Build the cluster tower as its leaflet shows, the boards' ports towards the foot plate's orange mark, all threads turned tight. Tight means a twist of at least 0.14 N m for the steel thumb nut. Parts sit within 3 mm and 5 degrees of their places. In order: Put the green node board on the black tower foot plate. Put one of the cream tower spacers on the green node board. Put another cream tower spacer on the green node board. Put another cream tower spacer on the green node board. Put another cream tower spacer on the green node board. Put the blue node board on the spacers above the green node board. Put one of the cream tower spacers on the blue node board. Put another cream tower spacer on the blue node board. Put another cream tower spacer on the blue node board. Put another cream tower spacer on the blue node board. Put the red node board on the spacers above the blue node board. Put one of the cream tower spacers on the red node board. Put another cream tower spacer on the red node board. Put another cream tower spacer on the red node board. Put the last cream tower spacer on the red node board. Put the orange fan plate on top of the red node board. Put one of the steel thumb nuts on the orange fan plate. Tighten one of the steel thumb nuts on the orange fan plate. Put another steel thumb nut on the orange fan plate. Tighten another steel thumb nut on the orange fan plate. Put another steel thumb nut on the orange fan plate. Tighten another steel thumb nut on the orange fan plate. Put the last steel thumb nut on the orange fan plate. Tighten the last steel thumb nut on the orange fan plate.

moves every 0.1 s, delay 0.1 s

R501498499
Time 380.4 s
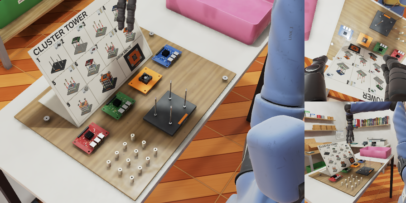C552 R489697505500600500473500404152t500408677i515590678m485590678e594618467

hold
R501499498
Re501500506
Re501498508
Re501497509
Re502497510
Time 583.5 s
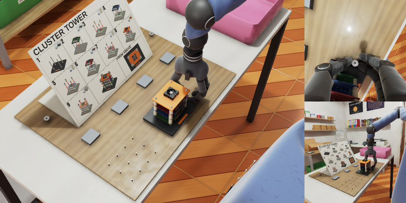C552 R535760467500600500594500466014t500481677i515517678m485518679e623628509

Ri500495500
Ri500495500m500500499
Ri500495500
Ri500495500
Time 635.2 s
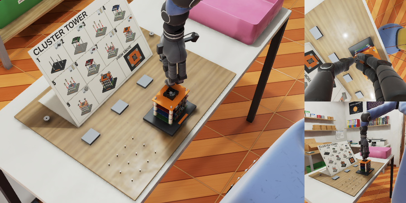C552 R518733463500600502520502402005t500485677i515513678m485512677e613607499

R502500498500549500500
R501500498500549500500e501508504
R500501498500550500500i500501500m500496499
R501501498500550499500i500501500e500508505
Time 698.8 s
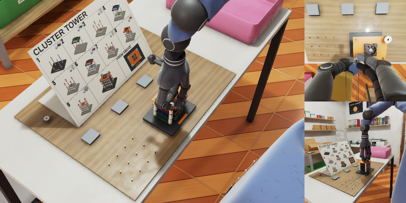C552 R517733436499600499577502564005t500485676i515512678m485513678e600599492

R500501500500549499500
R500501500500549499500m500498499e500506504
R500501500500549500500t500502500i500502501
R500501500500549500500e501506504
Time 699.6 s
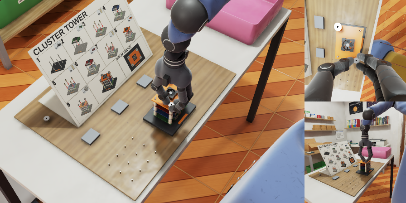C552 R518733437499600501568502427006t500486677i515514679m485514678e599602493

R501501499500549500500t500502499
R501501499500549500500m500497499e500506504
R501501499500549499500m500497499
R502501499500549499500t500503500i500499500e501506504
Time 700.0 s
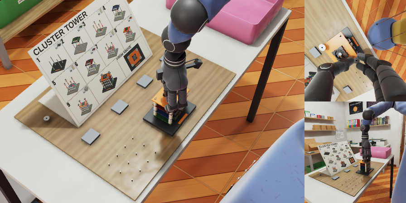C552 R518733437500600502513502401006t500485676i515514679m485513679e599604494

R502501499500549500500
R502501498500549500500i500499499e502506504
R501501498500549499500i500498499m500496498
R501501498500549499500e500507505
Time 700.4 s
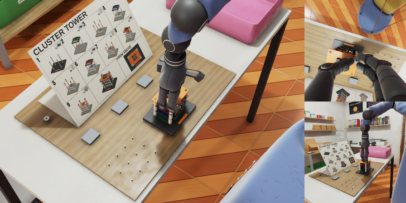C552 R519733437501600502438502422005t500486677i515514678m485513678e599605495

R501501498500550500500t500503499
R501501497500550500500i500497499e502507505
R501501497499548500500
R500500497499544500500m500495499e502507504
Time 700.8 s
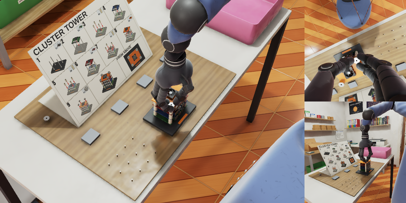C552 R519733437501600501404501473005t500486677i515514678m485514678e599608497

R500499498500534500500
R500496498500514500500
R500494499500492500500i500496498m500495498
R500495499500471500500e503495498
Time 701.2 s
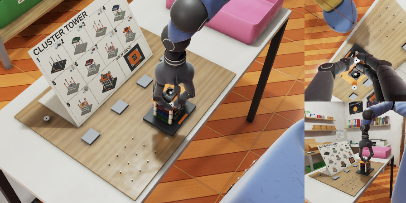C552 R519732437501600500400501495001t500488677i515512678m485510678e600608497

R499497499500457500500t500500499i500499500m500499499e501495497
R499498499501452500500t500498500i500501501
R499499500501452500500m500501500e501498499
R499499500500452500500
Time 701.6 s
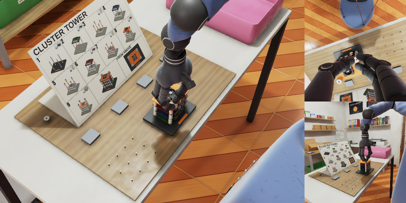C552 R519732437501600501431502428001t500487676i515512678m485509677e599605495

R499499499500452500500i500501500m500503501e503497499
R499499498500452500500
R499499498500453500500m500504502e502497498
R499499498500453500500m500505502
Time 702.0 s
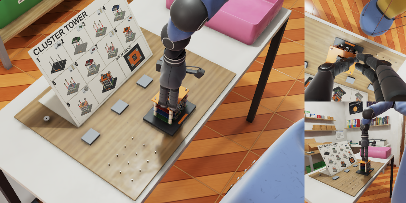C552 R518732437500600501486501401002t500487676i515512678m485509677e600603494

R499499499500452501500e503497498
R499499498500452501500m500504502
R499498498501452500500m500500501
R499499498501452500500m500499499e502499500
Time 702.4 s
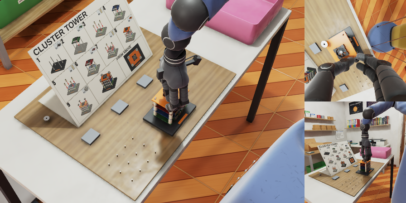C552 R518731437499600501562502421004t500487676i515513678m485514679e600602493

R498499498500452500500m500499499
R499499498500453500500e504498500
R499499498500453501500
R500499497500452501500e504497499
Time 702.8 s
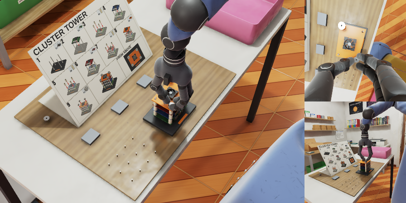C552 R517732437499600500596501472004t500486676i515513678m485513678e600601492

R500499497500452500500
R500499497501452500500
R500499497500452501500e503498498
R500499498500452501500
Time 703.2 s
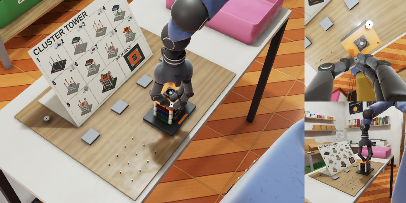C552 R517732436499600499591501542004t500486676i515513678m485513678e600599491

R501498498500453500500
R501499498500453500500e501498499
R500499498500452500500
R501499498500452500500
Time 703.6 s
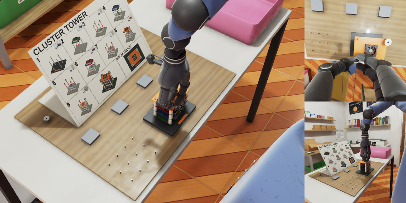C552 R518732436500600499541502591004t500486676i515513678m485513678e600597490

R501499498500452500500e502497498
R501499499500452501500
R501499499501453501500e501495497
R502501499501453500500
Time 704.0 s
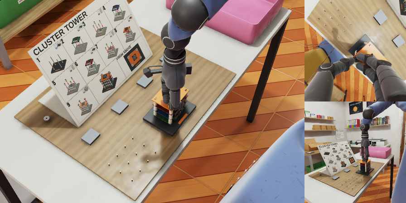C552 R518732436500600499472501596004t500486676i515513678m485513678e601595489

R501503498500465500500
R500505498500482500500
R500504499500493500500e499502501
hold
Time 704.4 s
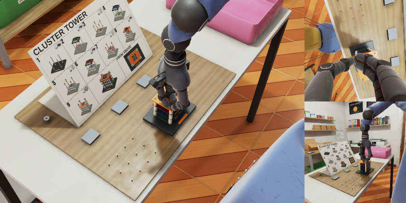C552 R519733436501600499441501580004t500486676i515513678m485512677e599595488

hold
R499502499500512500500
R499502499500525500500t500500501
R499502498500537499500i500500501m500500501e501507506
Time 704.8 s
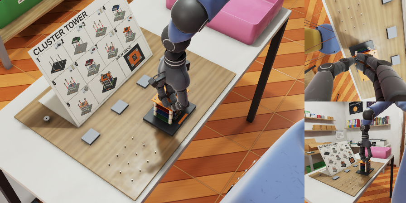C552 R519733436500600499455501589004t500486676i515512678m485512677e600595489

R499502498500545499500
R498501498500548500500m500500501e501507505
R498502499500549500500
R499502499500549500500e501507506
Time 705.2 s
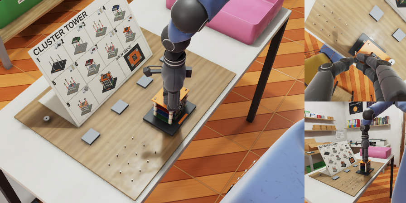C552 R518733436500600499520501598005t500485677i515512678m485513678e600597490

R499502500500549500500t500501499
R499502500500549500500i500501500e501507505
R499502500500549499500
R499502500500549499500e500507505
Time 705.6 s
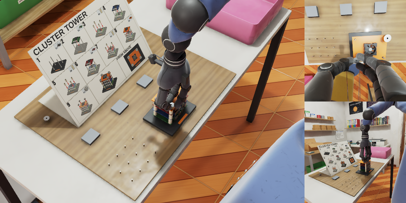C552 R518733436499600499579501561005t500485677i515512678m485512678e600599491

R499502500500549500500i500502501
R500501500500549500500t500502499e501506504
R500501500500550500500
R500501500500550500500e500506504
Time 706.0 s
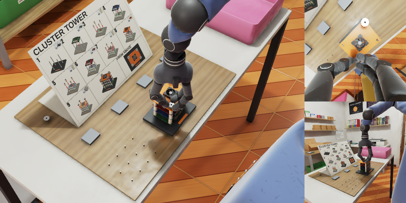C552 R517733437498600500599502485005t500485676i515512678m485512678e600601493

R501501500500549499500t500502500
R501501500500548499500t500503500i500502501e500506504
R501502500500549500500
R502502500500550500500e500505503
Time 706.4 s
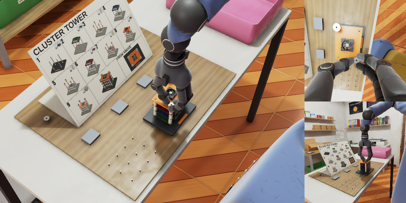C552 R517733437499600501565502424005t500486677i515513678m485513678e599603494

R502502500500549499500
R502502499500549499500
R502502499500549499500t500503499e500507504
R502501499500549500500m500500499
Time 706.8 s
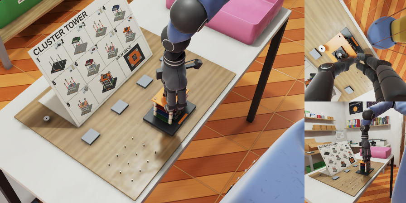C552 R518733438500600501508501400004t500486677i515513678m485513679e599604495

R502501498500549500500e500506503
R502502498500549499500
R501502497500549499500i500500501e499507504
R501501497500549499500t500502499
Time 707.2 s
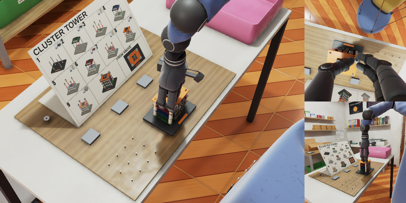C552 R519733437501600501435502424005t500486677i515513679m485513678e599606495

R501501497500549500500m500499500e501507505
R501502497500549500500i500500499
R501501497500547500500e502507505
R500501497500544500500
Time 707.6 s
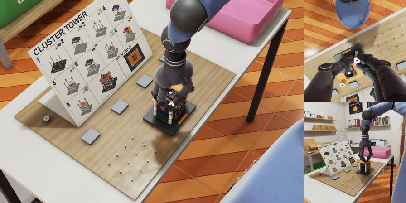C552 R519733437501600501401501484005t500486677i515513678m485513678e599607497

R500499497500531500500
R500495498500509500500m500498500
R499494499500487500500i500499501e504495498
R499495499500467500500m500498500e503494497
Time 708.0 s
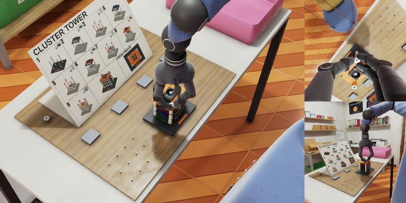C552 R519732437501600500400501492003t500487676i515513678m485512678e599607497

R499497500500456500500t500499500i500499500e502496497
R499499500500453500500m500501500
R499499500500452500500e501498499
R499499499501452500500
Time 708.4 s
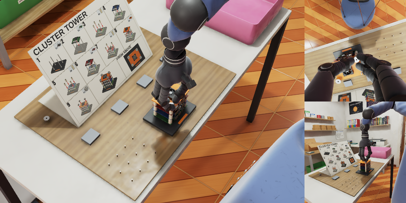C552 R519732437501600501427501431003t500487676i515512678m485512678e600605495

R499499499501452500500e502496499
R499499499500452500500
R499499500500452500500e504497499
R498499499500453501500
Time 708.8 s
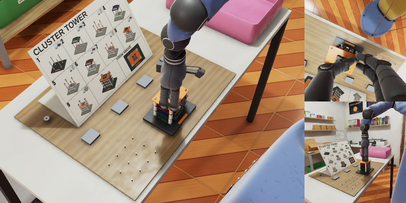C552 R518732437501600501490501400003t500487676i515512678m485513678e600603494

R498499498500452501500e503497499
R499499498501452500500
R499499498501452500500
R499499498500453500500e504499500
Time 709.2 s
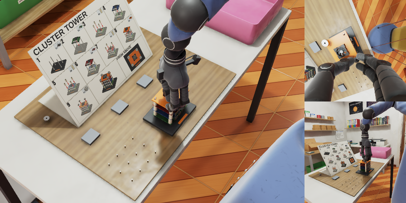C552 R518732437499600502558502418003t500487676i515512678m485513678e599602493

R499499498500453500500
R499499497500452501500e504498499
R499499497500452501500
R499498498500452500500
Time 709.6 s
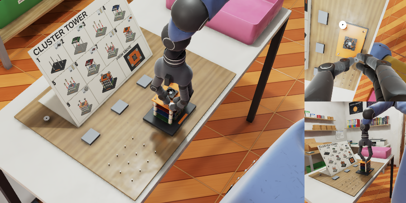C552 R517732437499600500599501485003t500487676i515512678m485513678e600600492

R499499498500453500500e502498499
R500499497500452501500
R501499497500452501500e504498499
R501499498501453500500
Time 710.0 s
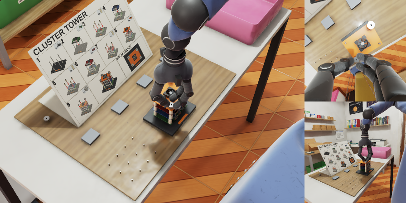C552 R518732436499600499589502545003t500487676i515512678m485513678e601599491

R500499498501453500500e501497499
R500499497500452500500
R501499498500452500500e502497498
R501499498500452500500
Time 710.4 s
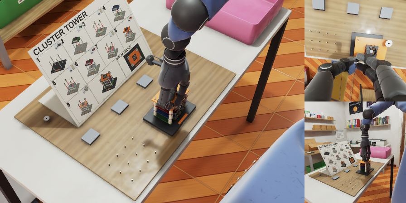C552 R518732436500600499530501595003t500487676i515512678m485513678e600597490

R501498498500452500500e502496498
R501499499500452500500
R501500499500453500500e501496498
R501502499500455500500
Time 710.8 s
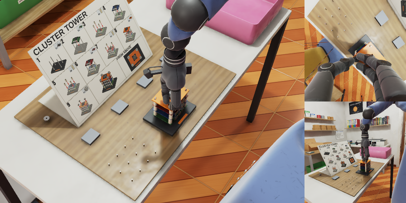C552 R519732436501600499461502592003t500487676i515512678m485513678e600595488

R501503499500468500500
R500505498500484500500
hold
R500502499t500499501
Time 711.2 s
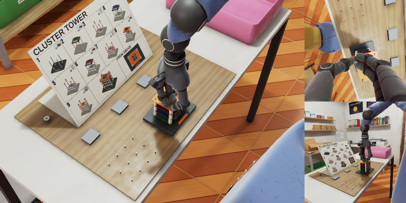C552 R519733436501600499441502581003t500487676i515512678m485513678e599595488

hold
hold
R500502499500512500500e501502502
R500502498500525500500m500500501
R499502498500536500500
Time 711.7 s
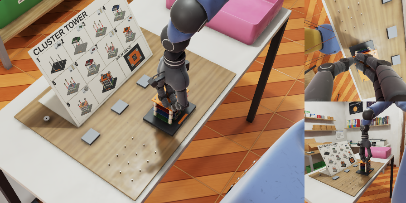C552 R518733436501600499461501592005t500485677i515512678m485513678e599595488

R499502499500544500500i500501501e502508506
R499501499500548500500
R499501499500549500500i500502501
R499502499500549499500e501507506
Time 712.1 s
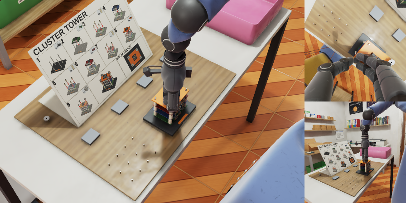C552 R518733436499600499520502598005t500485677i515512678m485513679e600598491

R499502499500549499500t500501500
R499501499500549499500t500502500e500506505
R500501499500549500500i500503501m500499499
R500502499500549500500e501507505
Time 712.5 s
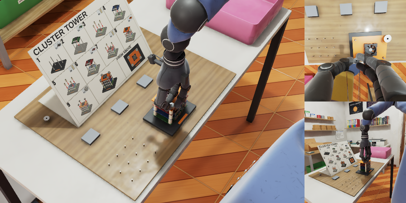C552 R517733436499600499579502561005t500485677i515512678m485513679e600599492

R500502500500549500500t500502499m500498499
R500501500500549499500e500506504
R501501500500549499500t500502499
R501501500500549500500e500506504
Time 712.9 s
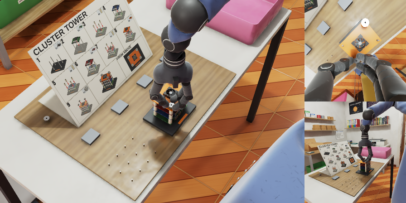C552 R517733437499600500600501495005t500485677i515512678m485514678e600601493

R501501499500549500500i500503501m500497499
R501501499500549500500t500503499i500503502e499506503
R500501500500549499500
R501500500500549499500e500505503
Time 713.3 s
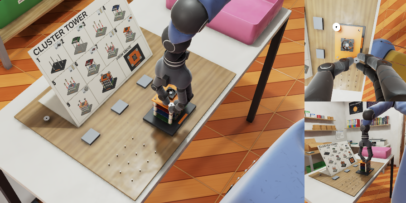C552 R517733437499600501572502431007t500485677i515515679m485513678e599603494

R502501500500550499500t500504499
R502501500500550500500i500499499e501505504
R502501499500549500500t500504498m500497499
R502500499500549499500i500498499e500506504
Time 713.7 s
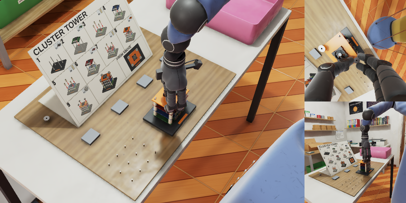C552 R518734437500600502500502400006t500486677i515515679m485512678e599604495

R502500498500549499500
R502500498500549500500i500497499m500497500e501506504
R502501498500549500500
R502501497500549499500i500496498e501507505
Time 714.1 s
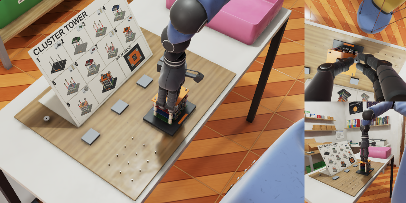C552 R519734437500600502442502419005t500486676i515514679m485513679e599606496

R501500497499549499500t500504499m500497499
R500500498500549500500i500497499e503507505
R501500498500545500500
R501500497500537500500m500495498e502505503
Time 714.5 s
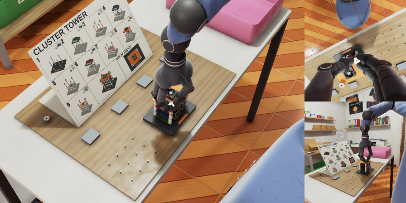C552 R519734437501600501403501474005t500486676i515512677m485515679e599608497

R500501498500526500500t500504499
R500500498500513500500m500493497
hold
Ri500501501m500493497
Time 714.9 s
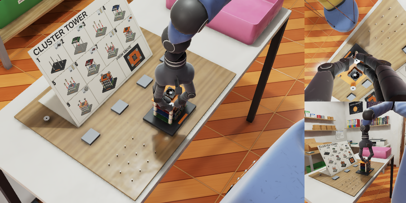C552 R519734436501600500400501497005t500486677i515511678m485514679e599608497

Rt500505499m500492497
Rt500499499i500507501m500498497
R499498499500499500500t500497499i500509501m500499497
R499496499500492500500t500497499i500510501m500500497
R500494500500479500500t500497499e504495498
R500494500500467500500t500497500i500501500m500503501e504494498
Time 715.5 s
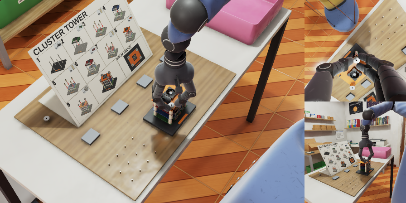C552 R519733437501600500401501487011t500483676i515520679m485514676e600607496

R499496500500459501500t500498501i500498500m500504503e504496498
R499499500500455501500m500503502e503498498
R499499500500453501500m500502501
R498499500500453501500
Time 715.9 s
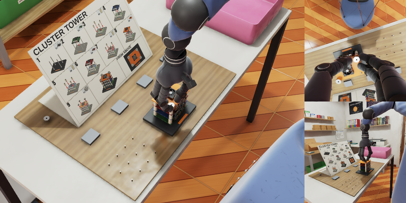C552 R519732437500600500426501432015t500480677i515519679m485518678e601605496

R498499499500453500500e502498500
R498499499500453500500
R497498499500453501500e502497498
R497500499500453501500
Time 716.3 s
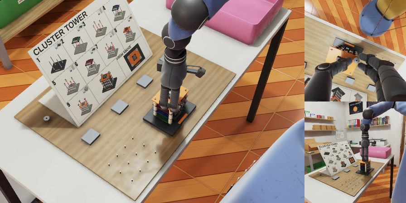C552 R518732437500600500488500401015t500480677i515519679m485518678e601604495

R498499498500453500500e500496498
R499499498500452500500
R499498498500452500500
R499499497500451500500e499496497
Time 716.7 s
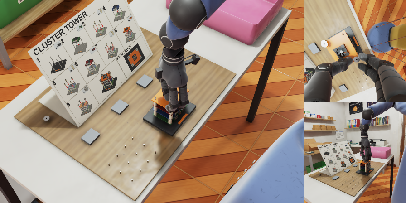C552 R517732437501600499562499422015t500481677i515519679m485518678e600602494

R499499497500451500500
R499499497500451500500e498495496
R499499497500451500500
R499499497500451500500e497494495
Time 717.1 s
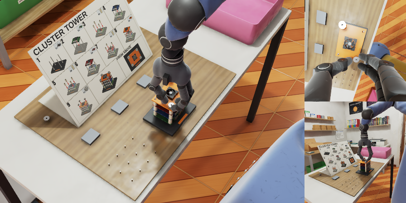C552 R517732437501600500597498475015t500481677i515519679m485518678e598600491

R500499497500451500500
R500498497501451500500
R501499497501451500500e498494495
R501499497501451500500
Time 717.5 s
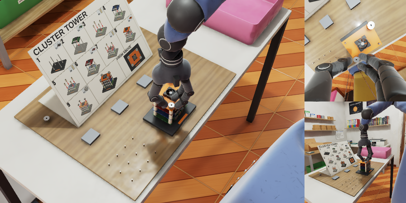C552 R517732436502600501589498546015t500481677i515519679m485518678e597596489

R501499497501451500500e500495496
R501499497500451499500
R502499498500451499500e503496497
R502499498501452500500
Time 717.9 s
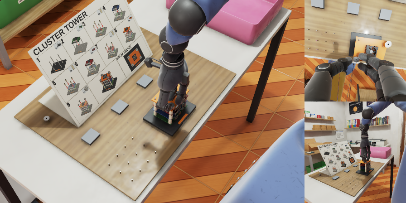C552 R518732435502600503535497593015t500481677i515518679m485518678e596594487

R502499498501455501500e506497499
R501499499501459501500
R501502499500471500500
R500505499500485500500
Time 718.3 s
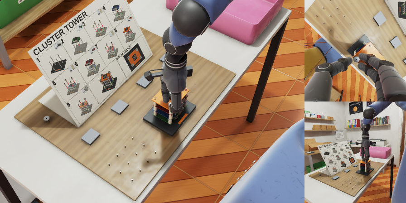C552 R518732435499600504473496596015t500481677i515518679m485518678e598593486

R500505499500495500500
R500504499
hold
hold
